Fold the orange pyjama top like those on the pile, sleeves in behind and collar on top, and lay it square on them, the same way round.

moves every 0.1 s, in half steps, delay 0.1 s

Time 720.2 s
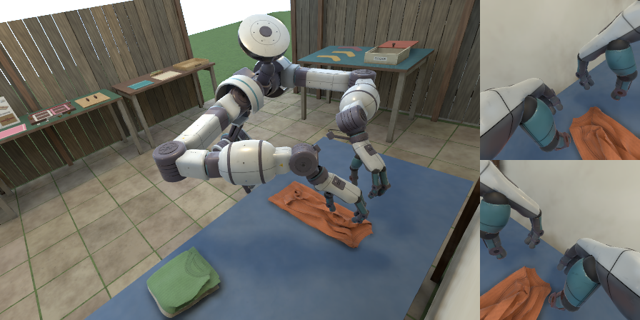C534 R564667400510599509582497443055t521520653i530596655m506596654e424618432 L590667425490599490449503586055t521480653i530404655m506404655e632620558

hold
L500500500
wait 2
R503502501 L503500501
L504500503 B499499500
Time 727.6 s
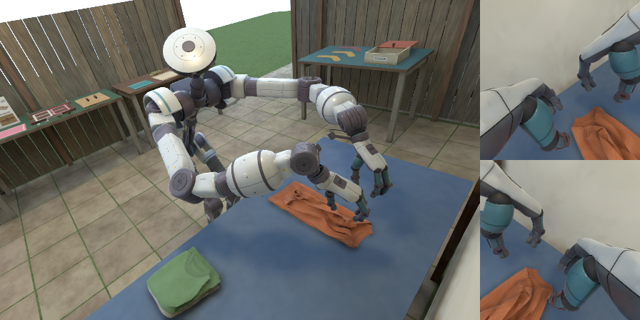C534 R566668401510599510582497443055t521520653i530596655m506596654e430648432 L591667426490599490447503585055t521480653i530404655m506404655e571621568

hold
R500500500
hold
hold
R504504500 L501504497
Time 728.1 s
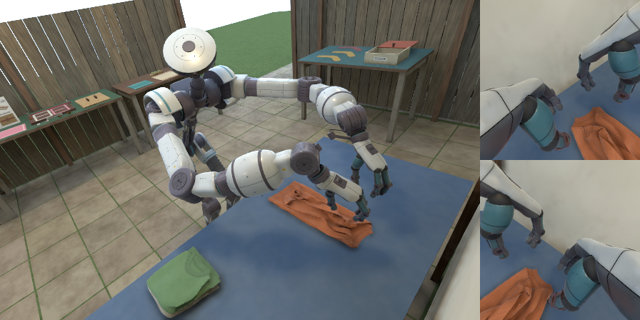C534 R566667401510599510582497443055t521520653i530596655m506596654e430647432 L591667426490599490447503585055t521480653i530404655m506404655e571621568

R509508500500498500500 L501510493500498500500
R513516500499496498500 L501518488500496500500
R518522500497494499500 L503524485500496500500
R522528500497494499500 L504530482499496498500
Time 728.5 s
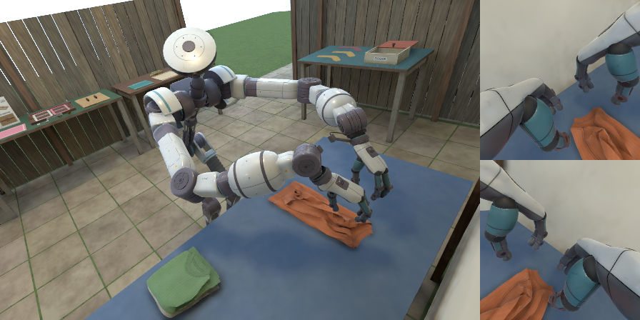C534 R568670402511599509584496445055t521520653i530596655m506596654e432648433 L591670424490599490445503584055t521480653i530404655m506404655e570622566

R525530501496494497500 L504534482499494498500
R522532500498492496500 L503534483497494499500
R520532499498492496500 L503534483497494499500
R518532500496494497500 L502534486499494498500
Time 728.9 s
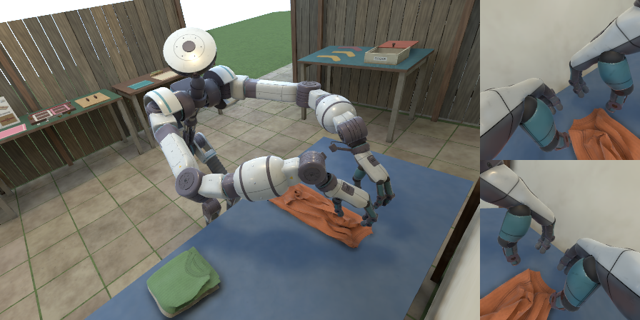C534 R573676401511599509586495450055t521520653i530596655m506596654e435650435 L592677420491599489442504582055t521480653i530404655m506404655e569626563

R516534501496494497500 L503536487500494500500e493510486
R513534500496492497500 L502534490500494500500
R511534499498492496500 L500534491499494498500
R506534499499494498500 L501534493497496499500
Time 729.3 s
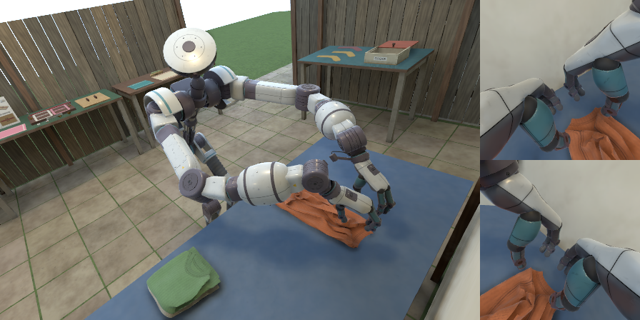C534 R576683401512599507589492455055t521520653i530596655m506596654e437653437 L593684418492599488439504579055t521480653i530404655m506404655e567629560

R503534501497494499500 L501536497497496499500
R502534504 L500538500
R501536502499498498500e495512503 L500536500500498500500
R500536500 L500536500
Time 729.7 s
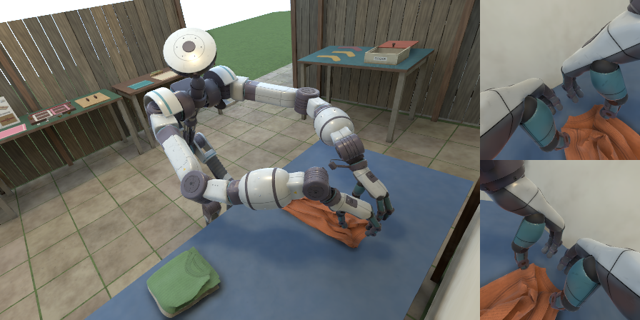C534 R577691402513599506590491458055t521520653i530596655m506596654e437656438 L593692417493599487437506577055t521480653i530404655m506404655e566633559

R499536498 L500538500
R500536500 L499536498
R500530500 L499530498e496508497
R500522500 L500522500
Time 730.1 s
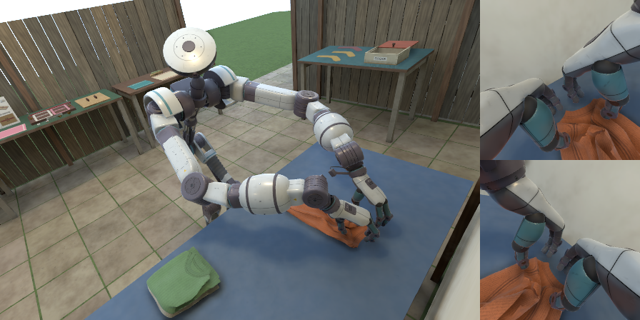C534 R577698401513599506590491458055t521520653i530596655m506596654e437659439 L593699417492599487437505577055t521480653i530404655m506404655e565637558

R500514500 L501514502
hold
L500502500
hold
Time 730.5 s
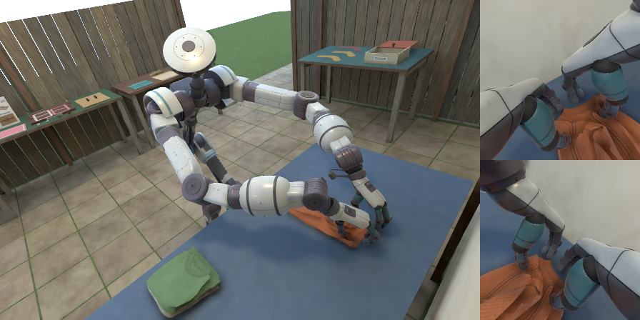C534 R577701401513599506591491459055t521520653i530596655m506596654e437660440 L593702417493599487437505577055t521480653i530404655m506404655e564638558

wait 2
R500504500 L500502500
L500504500
L499506498
L499506498
hold
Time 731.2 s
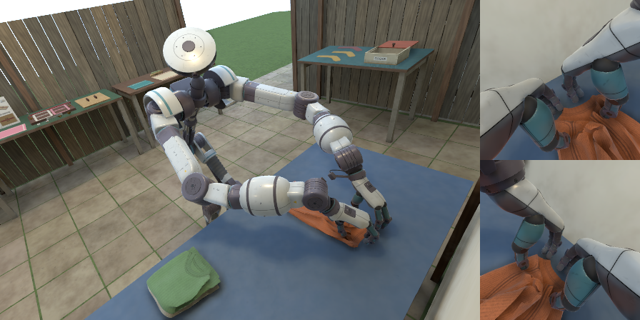C534 R577701401513599506591491459055t521520653i530596655m506596654e437660440 L593703417493599487437505577055t521479653i530404655m506404655e564638558

L500506500t501501500
R502504499
R502506499
hold
Rt501499500 Lt501502501
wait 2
R499504498
R499504498500502500500 L500504500t501502500
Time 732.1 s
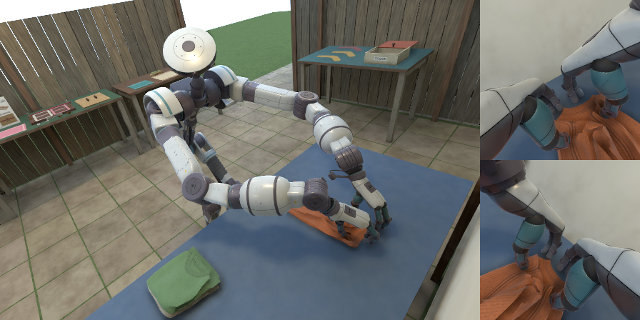C534 R577701401513599506591491459056t521520653i530596655m506596654e437660440 L593703417492599487437505577055t521480654i530404655m506404655e564638558

R497506495
R495506494500504500500
R491504491500506500500 L499506498t501502500
R490506489
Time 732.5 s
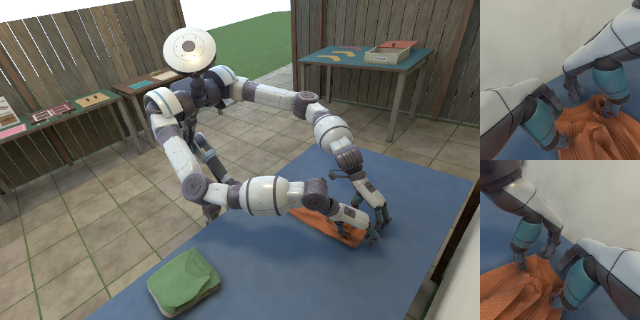C534 R576701401513599506590491456055t523520653i530596655m506596654e437660440 L593703417492599487437505577055t521480653i530404655m506404655e564638558

R492506488502504499500t499499500
R493506490502506499500t498499500
R490506489500506500500
R490506489500504500500t497498500
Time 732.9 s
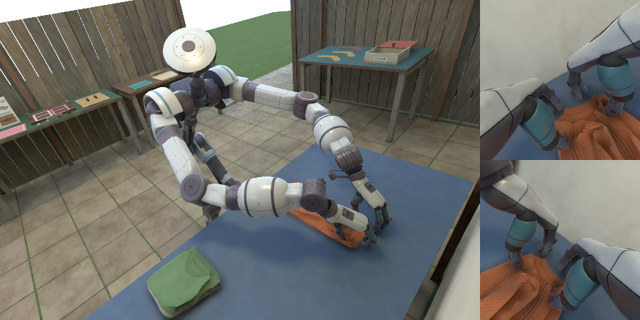C534 R574701399513599507588492453055t524520653i530596655m506596654e435661440 L592703417492599487437505577056t522481653i530404655m506404655e564638558

R492508488500504500500t496498500
R492508488500504500500
R489508488500506500500
R489508488t495498500
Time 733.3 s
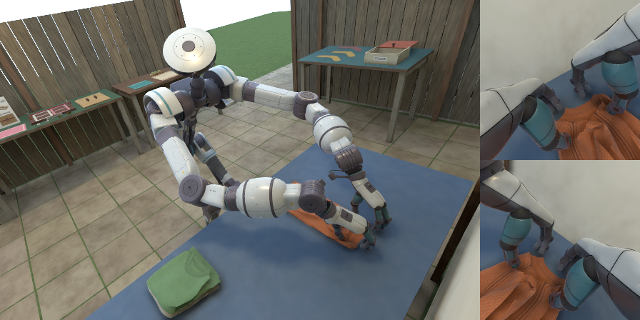C534 R573701397513599507586492450055t523520653i530596655m506596654e434661439 L592703417492599487437505577056t522481653i530404655m506404655e564638558

R489508488500504500500 Lt499501499
R489508488500506500500 L502506499
R489508488t495498500
R490508489498504501500
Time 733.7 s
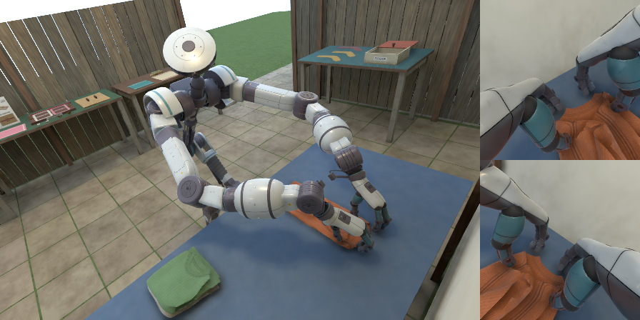C534 R571701395514599507584492446055t523520653i530596655m506596654e433662438 L592703417492599487437505577057t523481653i530404655m506404655e564638558

R493508490 Lt498500500
R494508492500502500500t495498500
hold
Lt498499501
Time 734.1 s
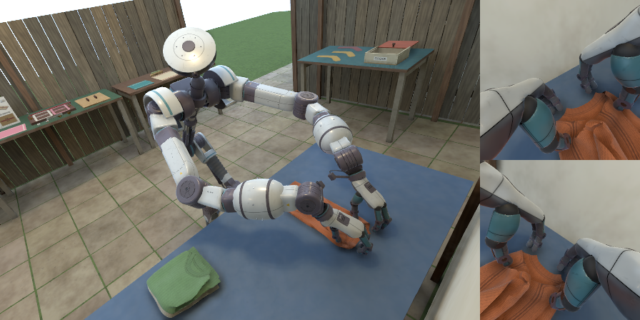C534 R569701394513599507583493444056t522520653i530596655m506596654e432662438 L592703417492599487437505577057t522481653i530404655m506404655e564638558

hold
Rt495498500 L503506501t497499501
R498508496
R498510496498500501500 L502508499
R501510497500500504500 L502510499504502498500
R502512499499500507500 L501510497506506499500
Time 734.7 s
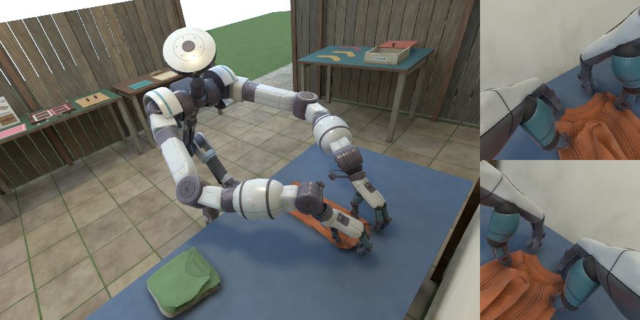C534 R569701394513599507582493444055t521520653i530596655m506596654e432662438 L592703417492599488437505577056t522480654i530404655m506404655e564638557

R504512498499502507500 L503510496507506501500
R502512499500502509500 L503510496507506501500
R502512499502502508500 L501510497506506499500t497500499
R502510499501502506500 L503510496506506499500
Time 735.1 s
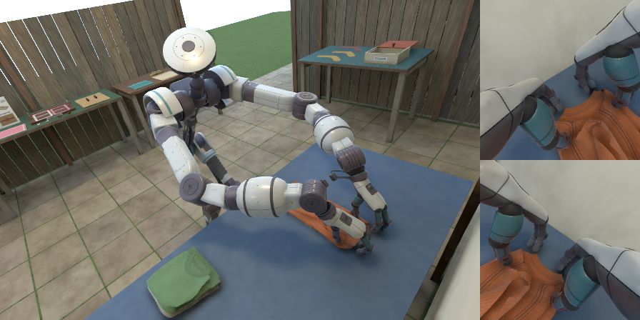C534 R570702394507599508582499443055t519520653i530596655m506596654e435660439 L592703416491599493440500580056t521480654i530404655m506404655e562637554

R502510499499502507500t498498500 L504510498506504499500
Rt499498500 L502510499504504500500
R501508497
Rt500498500
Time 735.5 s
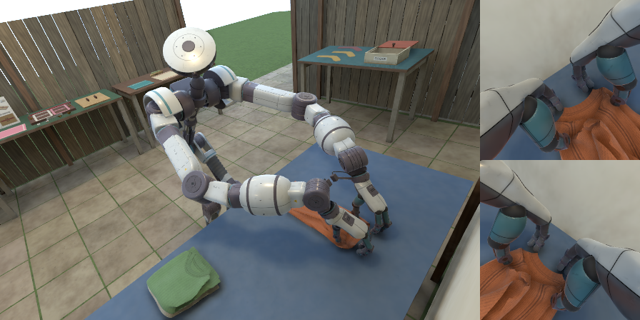C534 R570702394503600509581502442056t519520653i530596655m506596654e438658440 L592703416491600497442497582055t520480653i530404655m506404654e561637552

R499510498m500501500
Rt501499500 Lt499499500m500499501
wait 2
Rt501503500i500496499m500497500 L501510502t501497500i500504499m500503500
R497510499t501505500i500494499m500496500 L499512503t501495500i500506499m500505500
R495510503i500495500m500495500 L498510505i500505500
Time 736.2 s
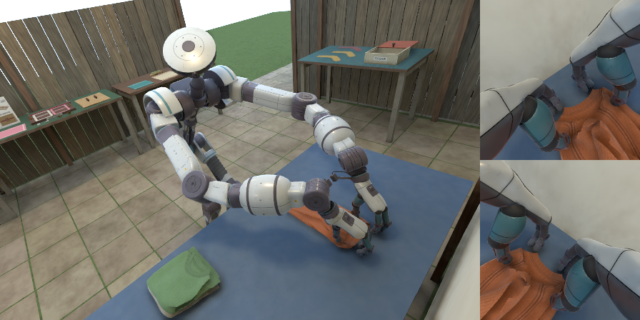C534 R570702394503600508581502442055t520520653i530595655m506596654e438658440 L592703416491600497442498582054t520480653i530405655m506404654e561637552

R495510503t501505500i500496500m500496500 L496510506t500496500i500504500m500505500
R496510502t501504500i500496500m500496500 L496510506t500496500i500504500m500504500
R496510502t501504500i500496500m500496500 L496510506t500497500i500505500m500504500
R495510503i500496500m500496500 L498510505t500497500m500504500
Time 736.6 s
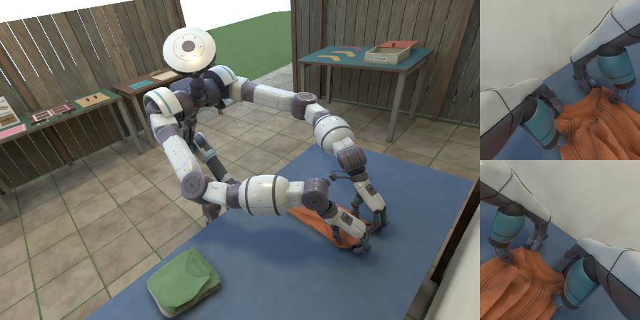C534 R569702395503600508581502442045t521524653i530589654m506590654e437658439 L591703417491600497443498582043t521474653i530411654m506410654e562637553

R496510505t500503500i500496500m500496500 L498510505t500497500i500504500m500504500
R496510505500500500500t500503500i500496500m500496500 L496510506i500504500m500504500
R496510502t500503500i500496500m500496500 L496510506t500498500i500504500m500504500
R496510502i500496500m500496500 L498510505t500498500i500504500m500504500
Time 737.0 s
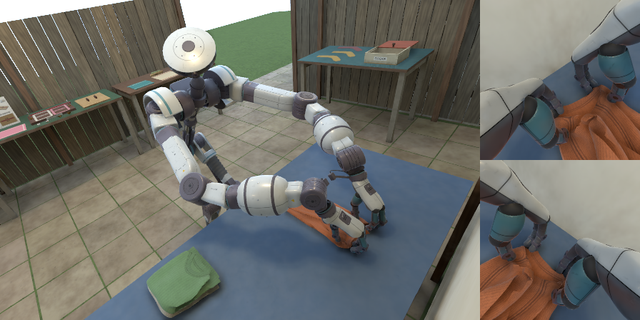C534 R568702396503600509581503442035t521529653i530584654m506585654e435659439 L591703418491600497443497582033t522469653i530416654m506415654e563637554

R495510503t500502500i500496500m500496500 L496512506t499499501i500505500m500504501
R495510503t500502501i500496500m500496500 L496512505t499499501i500505500m500504501
R495508503t501501501i500496500m500496500 L496510506t499499501i500505500m500504500
R495510503t500501501i500496500m500496500 L496512506t499498501i500505500m500505500
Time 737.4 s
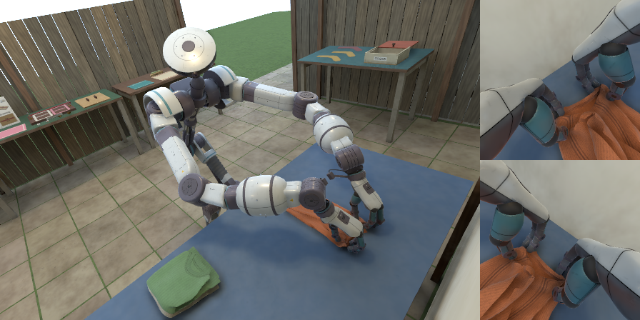C534 R567702396503600508581503442025t521534652i530579654m506580654e434660438 L590703419491600497443498582024t522465653i530421655m506420655e563637556

R495510503t500502501i500496500m500496500 L496512506t500497501i500505500m500505500
R496510505t500502501i500496500m500496500 L496512506t499497500i500506500m500505500
R495510503t500502501i500495500m500495500 L496512506t500496500i500506500m500505500
R495510503t500503500i500495500m500495500 L496512506t499496500i500507499m500505500
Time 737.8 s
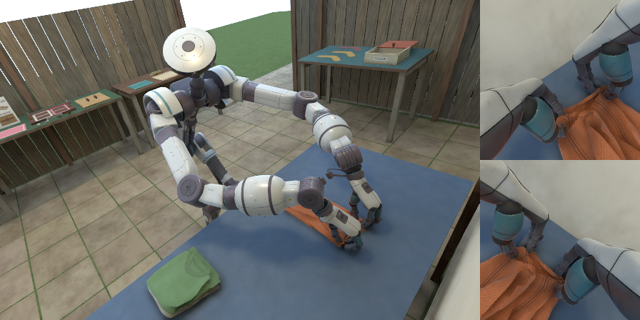C534 R566702397503600508581502442016t521539653i530575655m506576654e433660438 L589703420491600497442497582014t522460653i530426655m506425655e564637557

R495512503t500503500i500495500m500495500 L499510507i500507499m500505500
R497510504t500503501i500495500m500495500 L498512505t499497500i500507499m500505499
R498510501t500502501i500494500m500494500 Lt499497501i500507500m500506500
Rt500503500i500493499m500494499 Lt499497500m500505500
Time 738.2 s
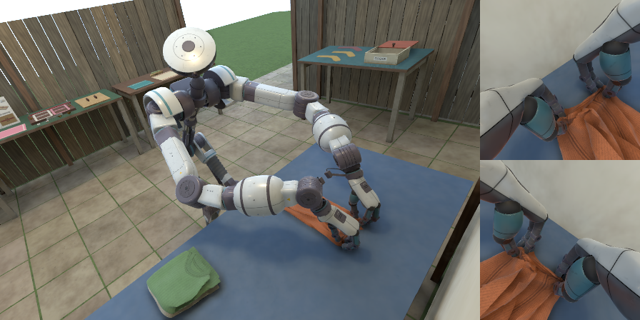C534 R565702398503600508581502442007t522543653i530570655m506571655e431661438 L588703421491600497443498582004t522456653i530431655m506431655e565637558

Rt500505500i500492499m500493499 L501512502t500496500i500502499m500505500
Rt499501500i500492499m500493499 L501512502t500498499i499505498m500502499
Ri500497499m500493499 Lt501487496i499513495m500505497
Rt500509498i499491497m501495498 Lt502477492i499519493m501508496
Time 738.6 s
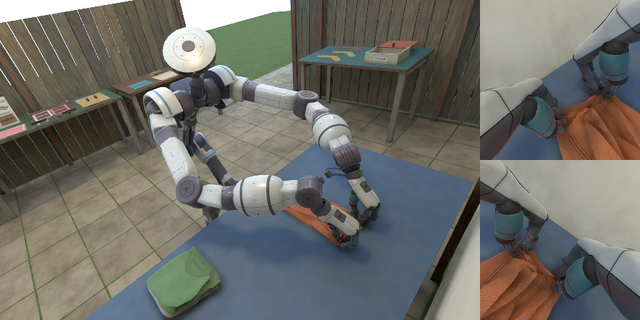C534 R565702398503600508581502442003t522544654i530567656m505567656e431661438 L588703421491600497443498582001t522455654i530435656m506434656e565637558

Rt501521494i499486495m501493496 Lt503469488i499523491m501511495
Rt502531489i499480492m501490494 Lm501510495
Rt503534487i498478491m501489494
Rm501489494
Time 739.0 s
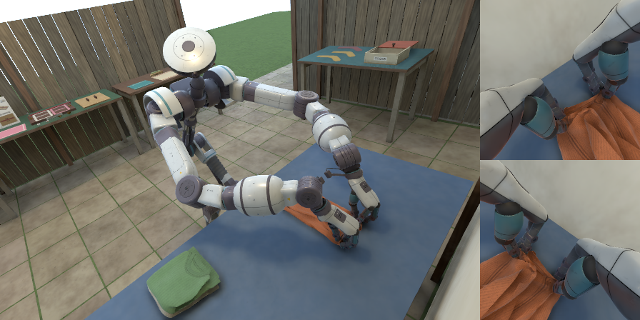C534 R565702398503600508581502442001t522543654i529564655m505565655e431661438 L588703421491600497443497582000t521455654i529437655m506438654e565637558

hold
hold
hold
R500508500 L503506501
R500504500 L503502501
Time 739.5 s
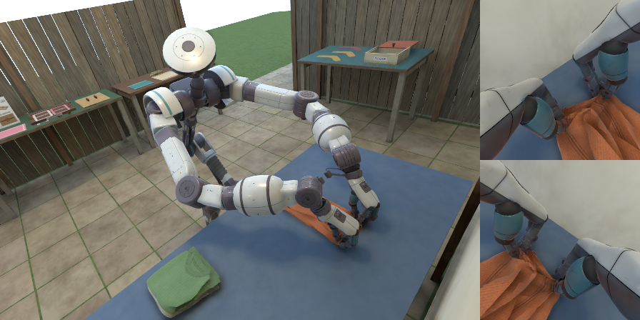C534 R564702398503600508581502442000t523544654i533563655m505564655e431661438 L588703421491600497443497582000t521455653i528437655m506438654e565637558

R498496501499500498500 L501494502499500498500
R499486503 L499484503
R497476504496500497500 L496474505498500496500
R496466506 L494468505498500496500
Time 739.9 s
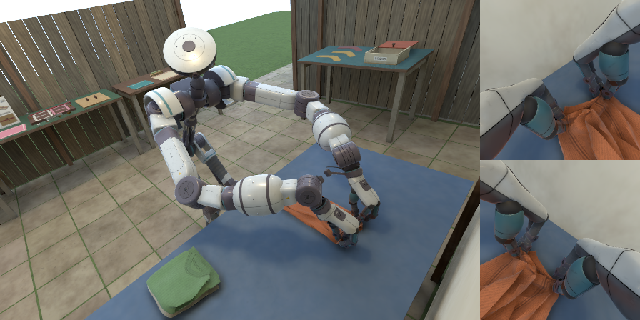C534 R565700398504600508581501442000t523544654i533563655m505564655e431661437 L588701421492600496442498582000t520455653i528437655m506438654e565637559

R493464508498500496500 L492462506496500497500
R495460512498500496500 L492458506496500497500
R493462513496502497500 L491460509496500497500
R491460513496502497500 L489460510496500497500e512478519
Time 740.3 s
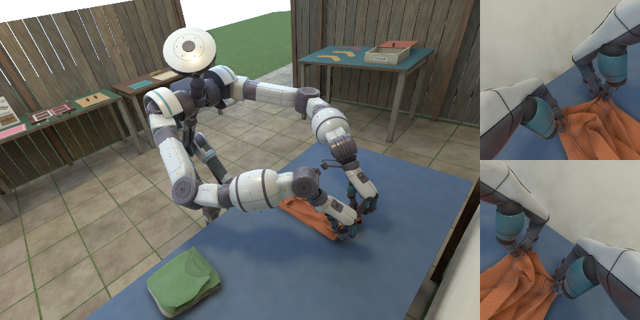C534 R563692400507600506581498441000t522544654i533563655m505564655e428660436 L586693423495600494443502582000t520455653i528437655m506438654e567634563

R488462515498500496500 L488462515e513476520
R486462516498500496500 L486460516498502496500
R483464520496500497500 L483462520498502496500
R481464523496500497500e478490487 L482464523496502497500
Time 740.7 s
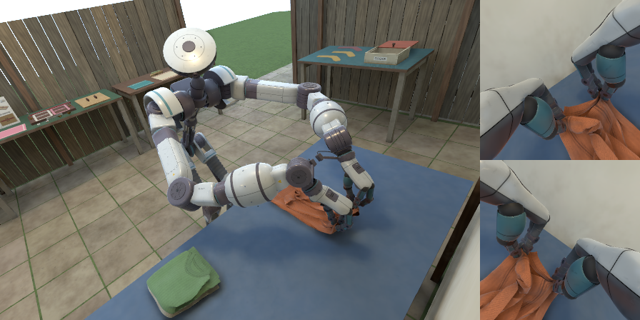C534 R561683403509600503580494441000t522544654i533563655m505564655e425659434 L584684426497600491443505582000t520455653i528437655m506438654e570630567

R480466526498500496500 L481468523496502497500
R480468526498502496500 L480468526496500497500
R477474525497502499500 L479472524496500497500
R478476527497500499500 L480476526
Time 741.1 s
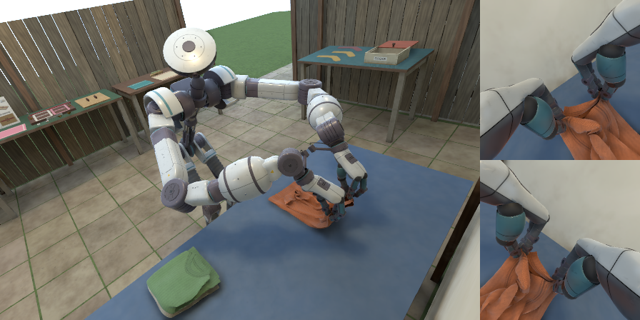C534 R556676409512599500580490440000t522544654i533563655m505564655e419658431 L579677431499599488444509582000t520455653i528437655m506438654e573627574

R477478530498500496500 L478478527498502496500e509486527
R474480529498502496500 L476478528496502497500e510486533
R473480532496502497500 L474480529496502497500
R474480533 L473482532498502496500
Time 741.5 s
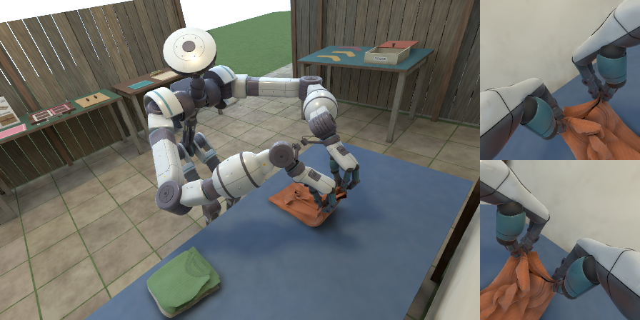C534 R551671415514599498579487440000t522544654i533563655m505564655e414659430 L575672437502599486445513582000t520455653i528437655m506438654e575625580

R474482533497500499500 L474484533498502496500
R473484534496502497500 L474486533497502499500
R471490535 L473488534497502499500
R471492535499502498500e475502495 L472490532496502497500e507494530
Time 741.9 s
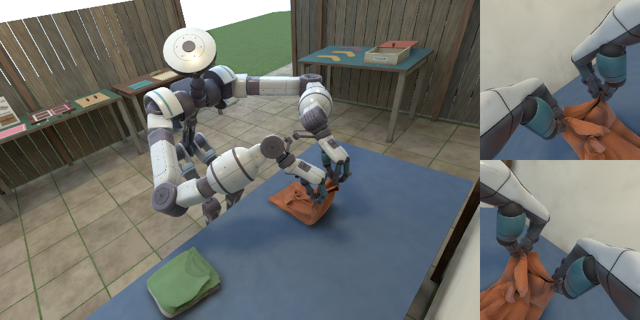C534 R546668422517598494578483439000t522544654i533563655m505564655e409660429 L569669443504598483446516583000t520455653i528437655m506438654e576625587

R472494532496502497500 L473496532498502496500
R473498534496500497500 L472498532499502498500
R473502534496500497500 L473502534496502497500
R471504535 L473504534496502497500
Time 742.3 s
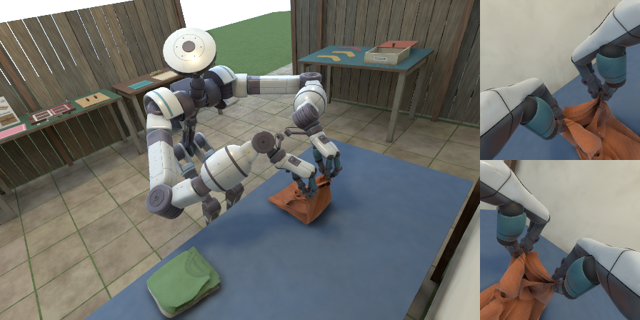C534 R539667429519598492577480439000t522544654i533563655m505564655e404662429 L563667450506598481448519583000t520455653i528437655m506438654e578625594

R471508535497502499500 L473508534498502496500
R471508535496502497500 L472508532496502497500e502498526
R471510535496502497500 L473510534e502502530
R471510535496502497500 L473510534496502497500e500506527
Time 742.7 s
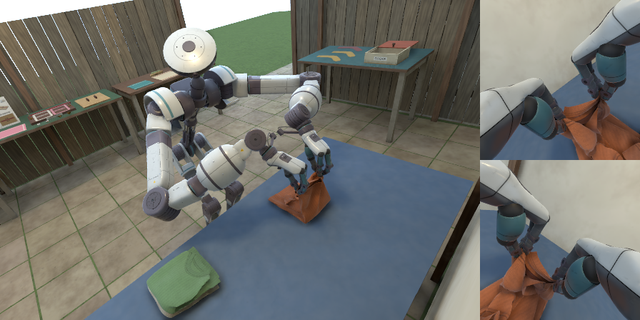C534 R533668437521597489575477439000t522544654i533563655m505564655e399665429 L557669458508597478449523583000t520455653i528437655m506438654e578626601

R473512534 L473512532
R474516533497502499500e480510501 L475514531498502496500
R475516531496502497500 L475516531496502497500
R474518529496500497500 L477520530496502497500
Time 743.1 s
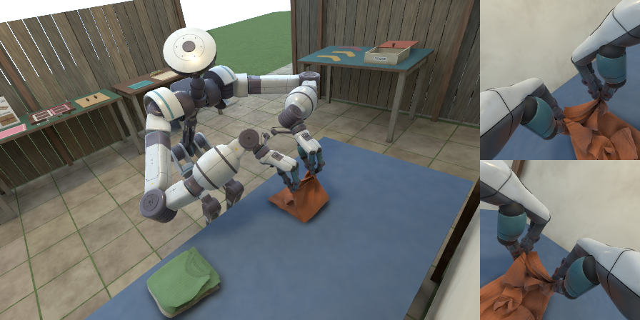C534 R528671444523596486574473438000t522544654i533563655m505564655e395667430 L552671464510596475451527583000t520455653i528437655m506438654e578628607

R475524531496500497500 L477524530496502497500
R477528530496502497500 L476528528496500497500
R478532527496502497500 L478532527496500497500
R479534524496500497500 L481536523495502496500
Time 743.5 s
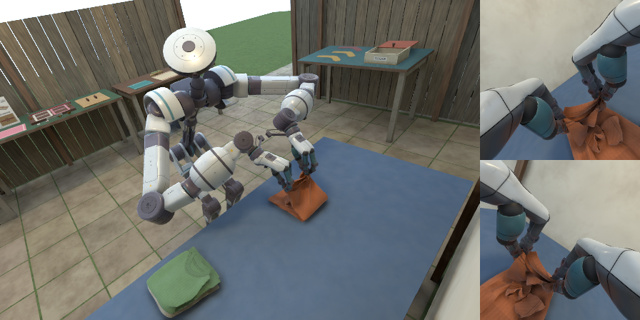C534 R523676450525595483573470438000t522544654i533563655m505564655e390671432 L547677471512595472452530582000t520455653i528437655m506438654e578632612

R482536523496500497500 L483536520e497520520
R485538519495502496500 L487538518498502496500e497516515
R488540515495502496500e478518509 L488538515495500496500e496520513
R488540513496500497500 L490540512495500496500
